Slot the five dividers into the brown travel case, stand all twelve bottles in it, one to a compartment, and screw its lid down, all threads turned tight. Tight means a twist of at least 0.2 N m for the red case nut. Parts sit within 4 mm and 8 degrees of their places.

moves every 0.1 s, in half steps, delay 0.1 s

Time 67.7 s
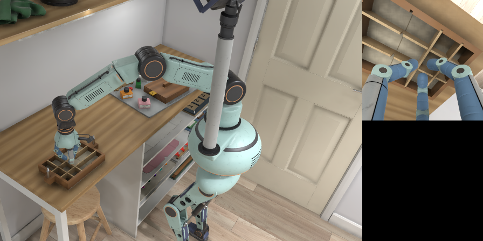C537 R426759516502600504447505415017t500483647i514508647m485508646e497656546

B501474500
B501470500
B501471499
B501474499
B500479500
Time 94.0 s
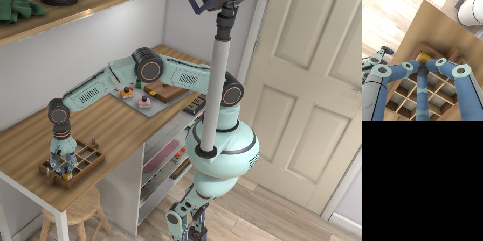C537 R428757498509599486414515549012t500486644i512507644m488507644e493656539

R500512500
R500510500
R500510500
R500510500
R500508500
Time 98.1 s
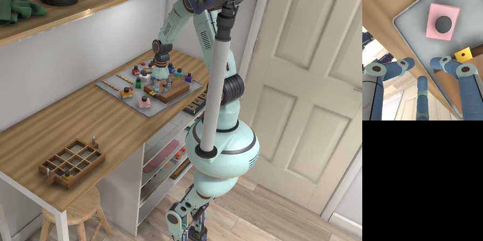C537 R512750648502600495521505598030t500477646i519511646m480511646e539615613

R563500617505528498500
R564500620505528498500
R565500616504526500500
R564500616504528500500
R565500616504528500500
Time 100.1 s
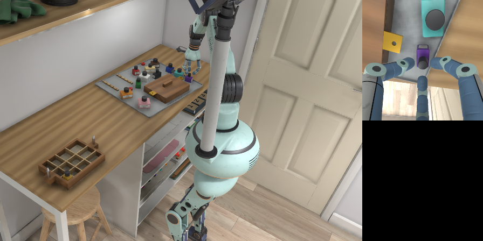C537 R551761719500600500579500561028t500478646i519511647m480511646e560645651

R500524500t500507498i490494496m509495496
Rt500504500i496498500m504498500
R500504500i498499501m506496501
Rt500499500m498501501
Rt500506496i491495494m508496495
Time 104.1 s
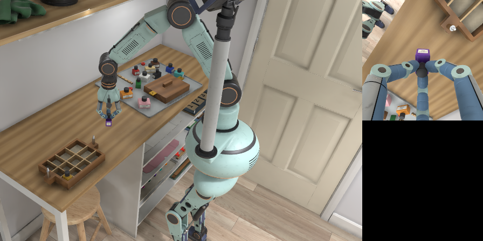C537 R451738556502600501402501521012t500485645i511507644m488507644e517617567

R427502387497456501500
R429500386497454501500
R429500386497454501500
R431502389497456501500
R435504395499458502500t500515491i484489489m516489489
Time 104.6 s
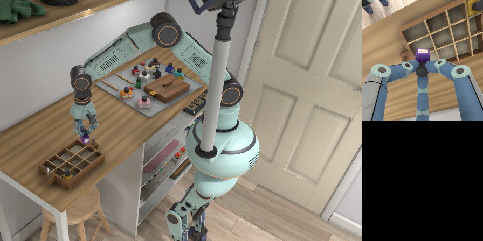C537 R434738528502600500402502483012t500485645i511507644m488507644e504631552

R440508403499462502500
R449516419497468501500
R458526435497474501500
R466542447499478502500
R474554460499484502500
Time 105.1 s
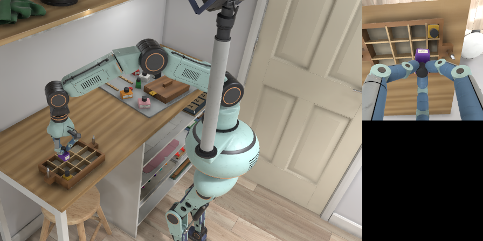C537 R421744507501600501411502455012t500485644i511507644m488507644e495652539

R484552475499490502500
R493542491
R498522499
hold
R500500500
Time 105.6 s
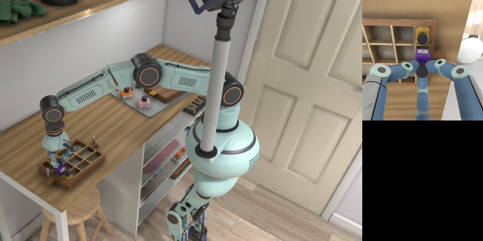C537 R419753503501600500413501451012t500485644i511507644m488507644e493660537

hold
R500502500
R500506500501500498500
R500508500503498497500
R500510500503498497500
R500510500
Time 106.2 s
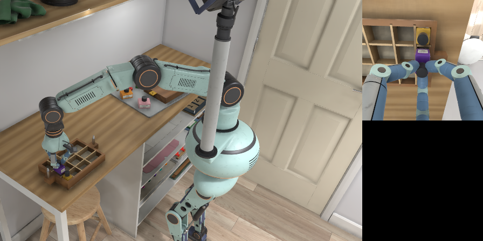C537 R419754503502600502413503450012t500485644i511507644m488507644e492663536

R500510500
R500510500
R500512500
R500512500
R500510500
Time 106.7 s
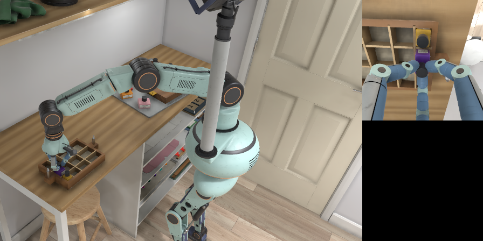C537 R419758503503600502413503450012t500485644i511507644m488507644e491665536

R500510500
R500510500
R500512500
R500510500
R500510500
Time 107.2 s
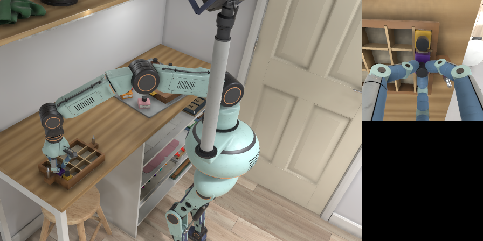C537 R419760503502600502413503450012t500485644i511507644m488507644e491666536

R500510500
R500510500t499514492i486490491m515491491
Rt500507497i493495497m507496497
Rt500499500i501500500m499500500
R500502500t500498500i502501500m498501500
hold
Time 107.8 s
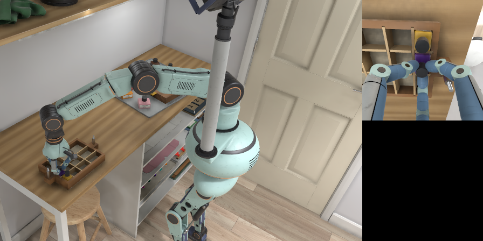C537 R419762503502600502413503450015t500484645i512508645m486508645e491667536

hold
hold
R501480503
R505462510500502500500t500499500i501501500m499501500
R515448535500508500500
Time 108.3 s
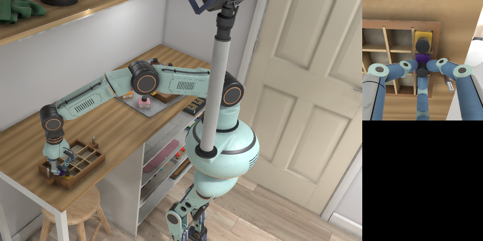C537 R419759504502600502413503450017t500483644i513508645m485508644e492664536

R524444562502514501500i503502500
R532456585502520501500t500497501i504502501m497501501
R539476600502524501500t500496502i504502502m497502502
R544490610501526503500i504501502m496502502
R548496618501526503500i503501501
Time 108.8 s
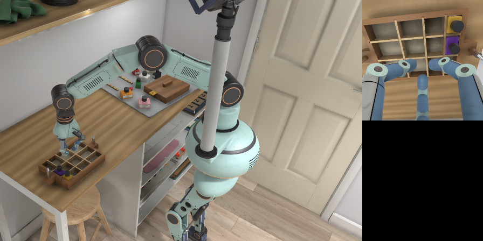C537 R427749525501600502406502466025t500479646i518511646m482510645e498640550

R550498623502528501500t500499501
R548500623502528501500t500499500
R546500622502528501500
R548500623502528501500
R548500623502528501500
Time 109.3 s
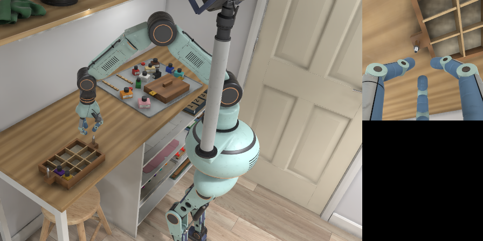C537 R440749558499600503400500492029t500477646i520511646m481511646e506627567

R548500623501528503500
R548500623501528503500
R548500623502528501500
R548500623502528501500
R548498623501528503500
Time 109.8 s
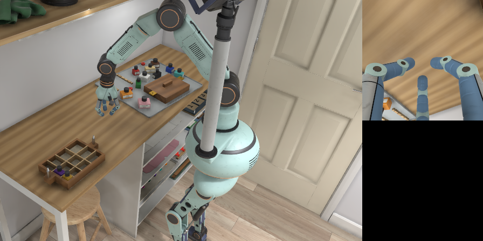C537 R454749592498600503402498519029t500477646i520511646m481511646e513621584

R548500623501528503500
R550500623501530503500
R548500623501528503500
R547498620502528501500
R548500623502528501500
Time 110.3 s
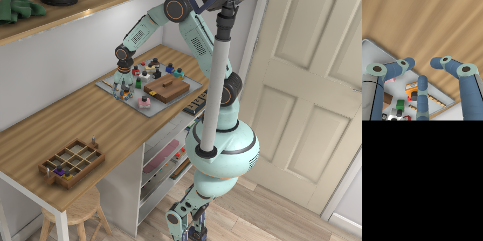C537 R467748626496600504411495544029t500477646i520511646m481511646e521620600

R548500623501528503500
R548500623501528503500
R550500623503528503500
R548500623501528503500
R548498623501528503500
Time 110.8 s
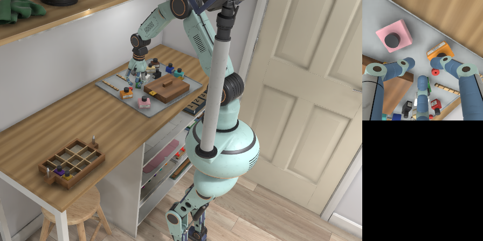C537 R480748660495600505426493567029t500477646i520511646m481511646e528624617

R548500623501528503500
R549500621501528503500
R549500621501528503500
R549500621500528504500
R547500620500528504500
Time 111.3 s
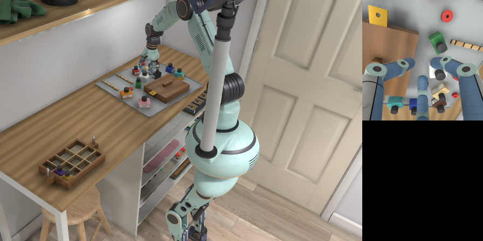C537 R493748694493600505447492584029t500477646i520511646m481511646e535634633

R543500612501526503500
R538510593501522503500
R529524571501516503500
R515534540502510501500
R505536515
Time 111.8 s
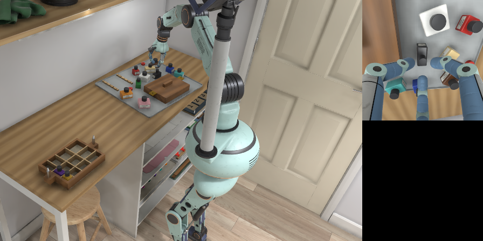C537 R503752719492599506465491593029t500477646i520511646m481511646e539648646

R499522502
hold
hold
R500500500
R500504500
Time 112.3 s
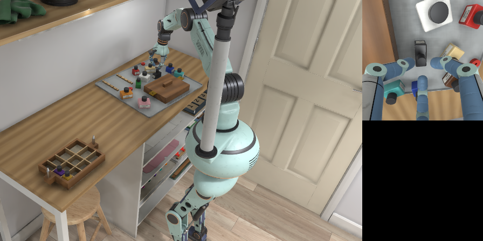C537 R503756720492599507465491593029t500477646i520511646m481511646e539650646

R499518502
R500534504t500505500i495497500m504497500
R500540504t500503500i498499500m502499500
R499536502t500507497i491495496m510495496
R500520500t500505500i496498500m504498500
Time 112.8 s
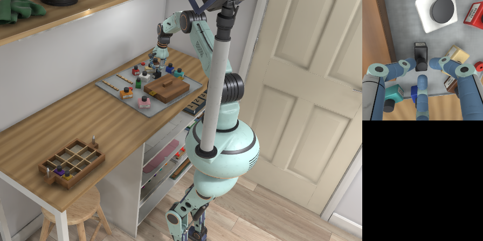C537 R503763721492599507465491593023t500481646i517510646m483510646e538655649

R501506498t500503501
Rt500498501i501501501m499500501
Rt500505496i491495494m509495494
Rt500513492i483490488m517490488
Rt500516491i480488486m520489486
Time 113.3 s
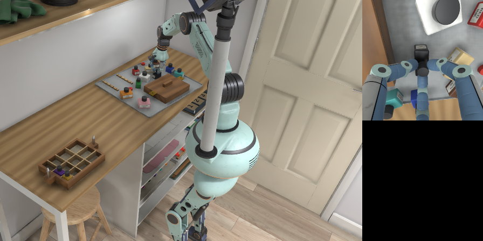C537 R503764720492599507465491593014t500484645i513508645m488507645e538655649

R500496500i482489488m518490488
R499480497i482490489m518490489
R496460492500498500500t500514493
R488440474500494500500
R477432453501488498500
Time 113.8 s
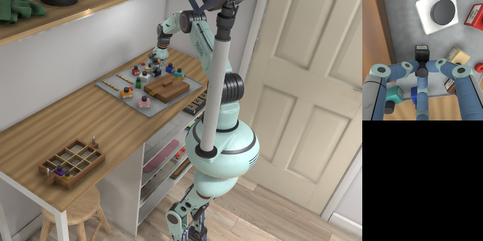C537 R503758719492599507464491593012t500485644i512507644m488507644e538649646

R466444430501484498500
R458464412499480497500
R451482396499476497500
R446494386499474497500
R443498383499472497500
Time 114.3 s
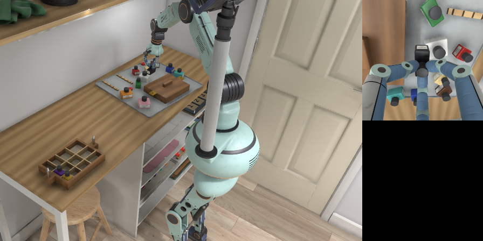C537 R492748696492599507448490585012t500485645i512507644m488507644e533632631

R443498383499472497500
R445500384496472499500
R445500384496472499500
R444500381498472499500
R443500383498472499500
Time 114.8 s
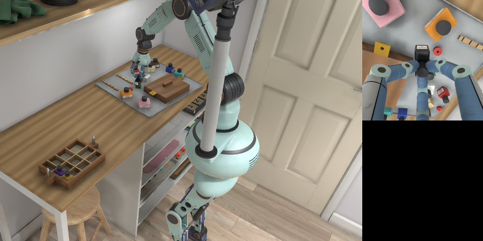C537 R477747663493600504427492568012t500485645i512507644m488507644e526624615

R445500384499472497500
R445500384498472499500
R445500384498474499500
R446500382498474499500
R445500384498472499500
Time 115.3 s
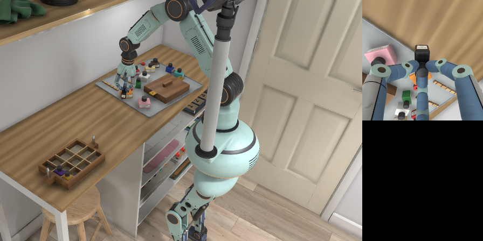C537 R462747631494600502412493546012t500485645i512507644m488507644e518622600

R443500383498472499500
R443500383498472499500
R444500381497472501500
R446500382497472501500
R446500382498472499500t500514492i483489489
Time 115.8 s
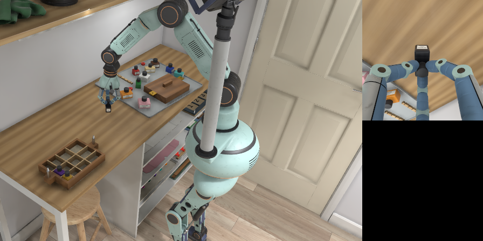C537 R447748598494600500402494521012t500485645i512507644m488507644e510624584

R445500384498472499500
R445500384497472501500
R445500384497472501500
R445500384497472501500
R445500384497472501500
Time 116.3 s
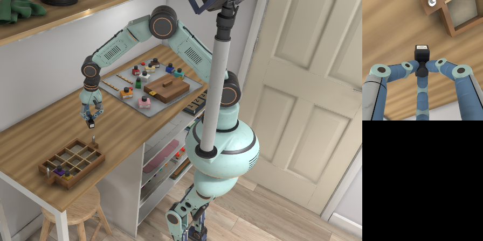C537 R432748565495600498400495494012t500485644i512507644m488507644e502631569

R446500382499472502500
R446500382499474502500
R445500384497474501500
R445500384497472501500
R446500386499472502500
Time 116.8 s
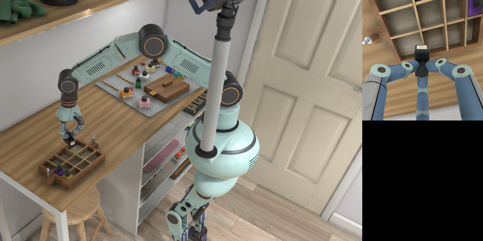C537 R417748533496600496405495469012t500485644i512507644m488507644e494647553

R451504396499476502500
R460508413497480501500
R475520448497488503500
R489530483
R498520499
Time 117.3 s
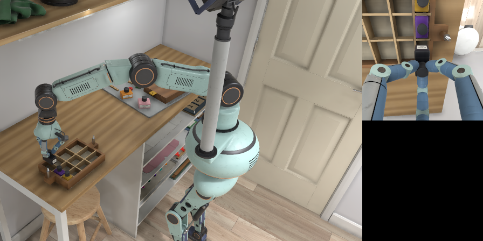C537 R407752511496600494412494452012t500485644i512507644m488507644e489666542

hold
hold
R500500500
R498504499503498499500
R498508499506496496500
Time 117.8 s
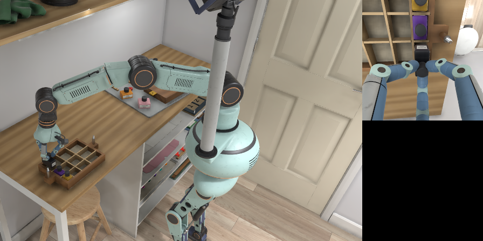C537 R407753511495600494412493452012t500485644i512507644m488507644e489667542

R501512498
R501510498
R500510500
R500510500
R500510500
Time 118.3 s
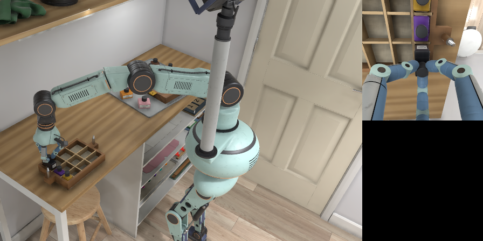C537 R407756511497600497413496451012t500485644i512507644m488507644e488671541

R500510500
R500512500
R500512500
R500512500
R500510500
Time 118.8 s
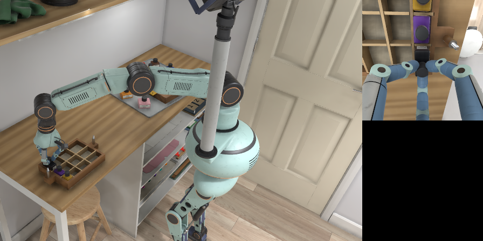C537 R407759511497600497413496451012t500485644i512507644m488507644e488673541

R500510500
R500510500
R500508500
R500508500t500512494i486491492m515491491
Rt500505498i494496497m506496497
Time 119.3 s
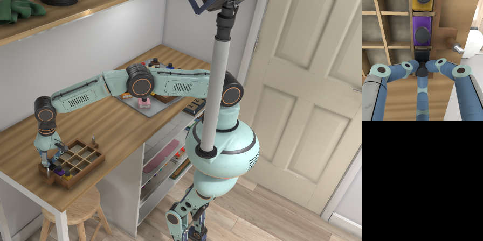C537 R407762511497600497413496451012t500485644i512507644m488507644e487674541

R498500499t500499500i501500500m499500500
Rt500498500i501501500m499501500
R500500500
hold
hold
